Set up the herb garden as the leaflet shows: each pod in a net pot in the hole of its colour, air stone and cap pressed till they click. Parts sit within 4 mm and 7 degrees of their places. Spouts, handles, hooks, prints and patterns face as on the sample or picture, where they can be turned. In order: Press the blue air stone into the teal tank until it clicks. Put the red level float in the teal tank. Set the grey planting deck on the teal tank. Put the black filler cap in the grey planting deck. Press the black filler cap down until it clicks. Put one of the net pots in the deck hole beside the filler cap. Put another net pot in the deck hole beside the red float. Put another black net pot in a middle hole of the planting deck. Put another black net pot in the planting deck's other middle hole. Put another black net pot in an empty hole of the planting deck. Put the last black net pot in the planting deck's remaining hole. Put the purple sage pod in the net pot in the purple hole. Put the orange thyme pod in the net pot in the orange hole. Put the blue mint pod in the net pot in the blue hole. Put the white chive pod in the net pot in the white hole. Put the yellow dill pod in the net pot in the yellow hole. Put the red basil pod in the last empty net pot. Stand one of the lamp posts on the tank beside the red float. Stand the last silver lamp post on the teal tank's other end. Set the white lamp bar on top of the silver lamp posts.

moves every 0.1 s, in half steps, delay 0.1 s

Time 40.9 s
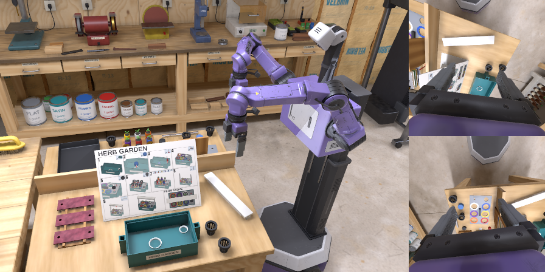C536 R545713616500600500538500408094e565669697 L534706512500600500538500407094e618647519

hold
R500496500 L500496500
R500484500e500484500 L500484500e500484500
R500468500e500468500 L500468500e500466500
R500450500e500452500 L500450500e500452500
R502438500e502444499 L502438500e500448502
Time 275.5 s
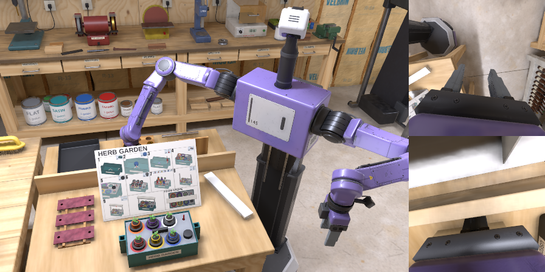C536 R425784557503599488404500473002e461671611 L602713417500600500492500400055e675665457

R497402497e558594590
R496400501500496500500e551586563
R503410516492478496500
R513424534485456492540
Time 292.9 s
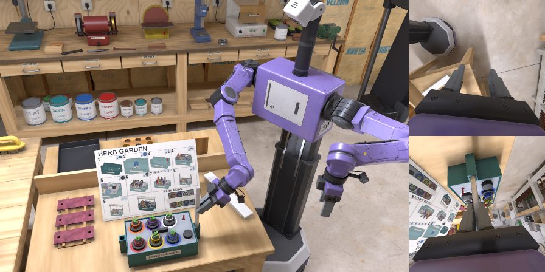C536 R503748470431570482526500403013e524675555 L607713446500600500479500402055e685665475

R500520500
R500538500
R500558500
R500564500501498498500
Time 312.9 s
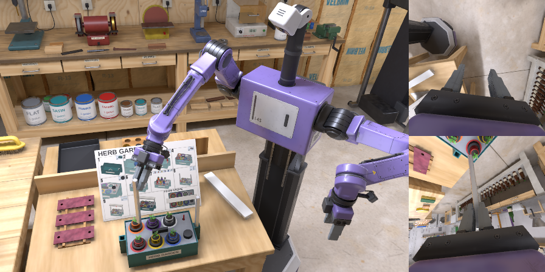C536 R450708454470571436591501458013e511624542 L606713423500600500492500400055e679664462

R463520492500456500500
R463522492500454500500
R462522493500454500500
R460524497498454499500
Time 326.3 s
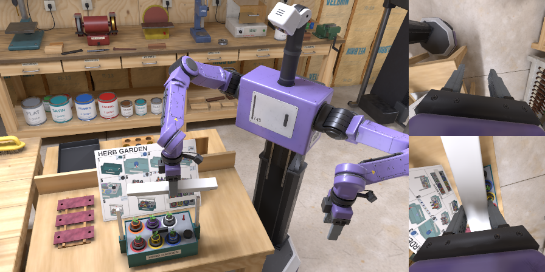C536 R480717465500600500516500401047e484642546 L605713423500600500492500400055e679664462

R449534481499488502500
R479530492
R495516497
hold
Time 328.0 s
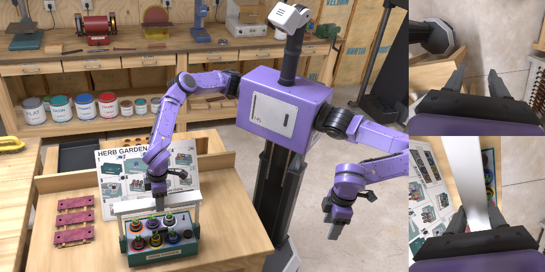C536 R468732460500600500527500404048e483656540 L606713423500600500492500400055e679664462

Re505502496
hold
hold
hold
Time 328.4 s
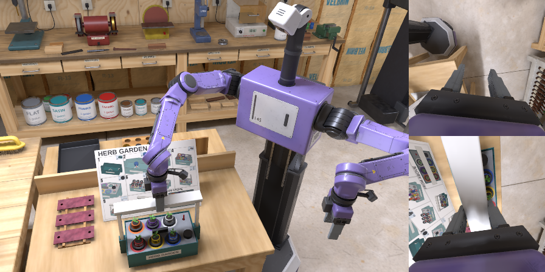C536 R468733460500600499527499404047e483656539 L606713423500600500492500400055e679665462

R497508501
R497500501
hold
R499498502
hold
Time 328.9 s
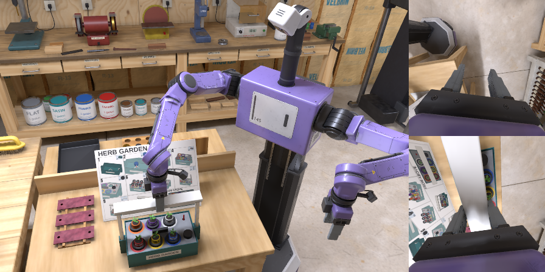C536 R468733460500600500527500404047e483655540 L606713423500600500492500400055e679665462

hold
hold
R500500500500502500515
hold
hold
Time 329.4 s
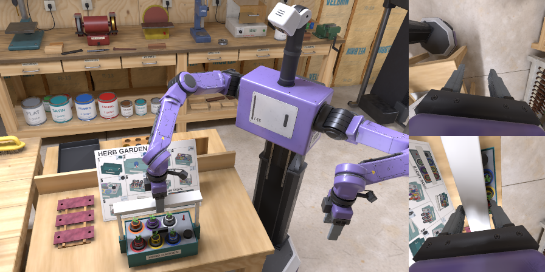C536 R468733460500600500526500403062e483655540 L605713423500600500492500400055e679665462

hold
R500488500
R500468500
R503442507
R507420516
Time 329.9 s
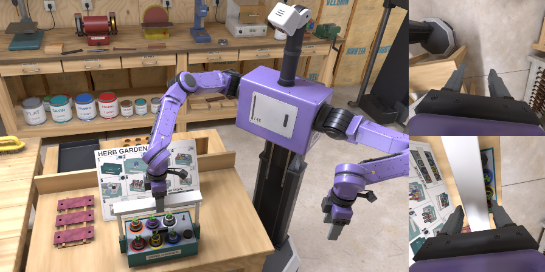C536 R468731460500600500526500403062e483654540 L605713423500600500492500400055e679665462

R518414536
R533420562
R542432584
R548438595e483426593
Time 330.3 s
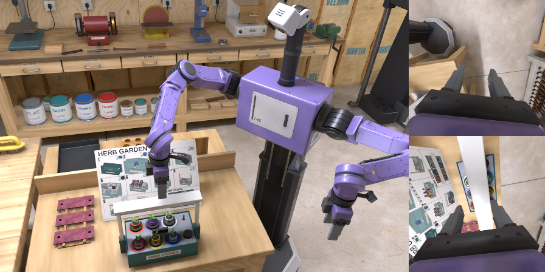C536 R469718464499600500526500403062e482644547 L605713423500600500492500400055e679665462

R549450597501498498500e488436593
R550466596
R542492582
R526518553
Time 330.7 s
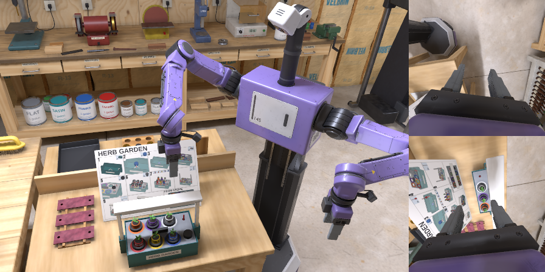C536 R478708480499600499526499404062e479632564 L605713423500600500492500400055e679664462

R512530526
R505524508
hold
hold
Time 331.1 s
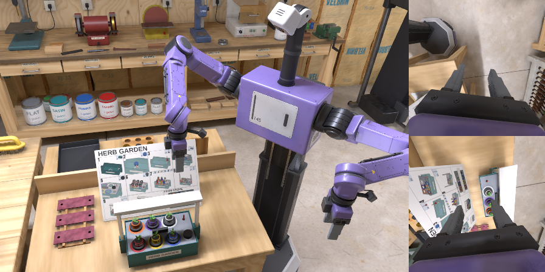C536 R482711489500600500527500404062e477632570 L605713423500600500492500400055e679664462

hold
hold
hold
hold
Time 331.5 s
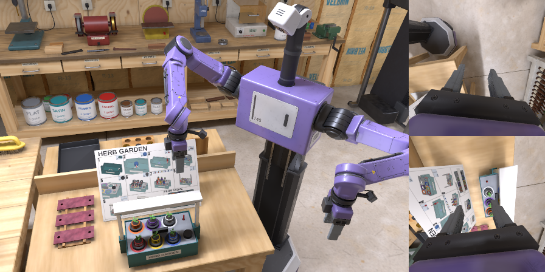C536 R482711489500600500527500404062e477632569 L606713423500600500492500400055e679664462

hold
hold
hold
hold
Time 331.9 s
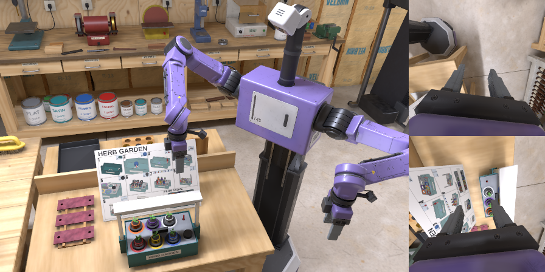C536 R482711489500600500527500404062e477632569 L605713423500600500492500400055e679664462

hold
hold
hold
hold
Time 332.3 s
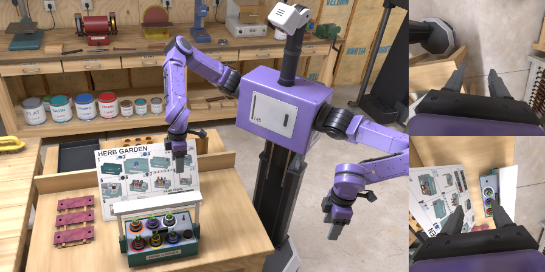C536 R482711489500600500527500404062e477632569 L605713423500600500492500400055e679664462

hold
hold
hold
hold
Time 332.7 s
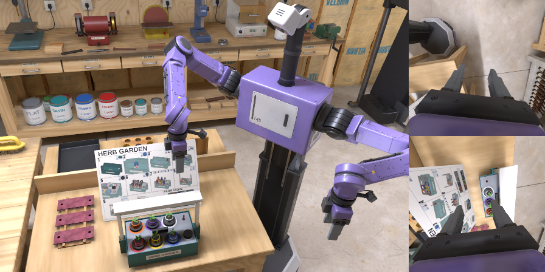C536 R482711489500600500527500404062e477632569 L605713423500600500492500400055e679664462

done
